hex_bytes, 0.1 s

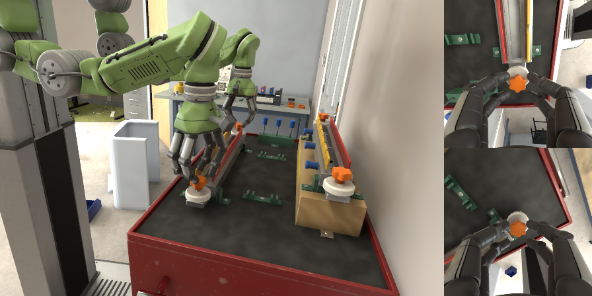R -36 259 517, 0 100 0, -72 0 -69, 28, tips 19 -22 147, 18 22 146, -18 22 146, -18 -22 146. L 73 268 933, 0 100 -1, -95 0 32, 28, tips 19 22 147, 18 -22 146, -18 -22 146, -18 22 146. Base. Camera 1315, 2 37 93, 100 -5 0

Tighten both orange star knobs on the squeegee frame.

7FF7FA8327E8805824C79800800800800800800800800800800800800803800809800800800C6A800800800800800800800800800800800800800800800
